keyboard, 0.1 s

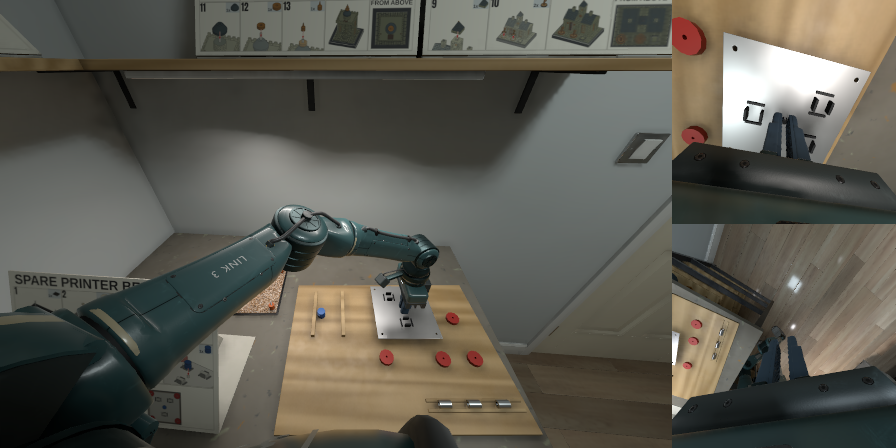R 526 309 0, 1 100 0, 65 -1 -76, 12. L 190 552 378, -1 100 -1, -1 1 100, 8. Base. Camera 590, 0 58 82, 100 0 0

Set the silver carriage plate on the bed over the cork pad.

L> a1 x8
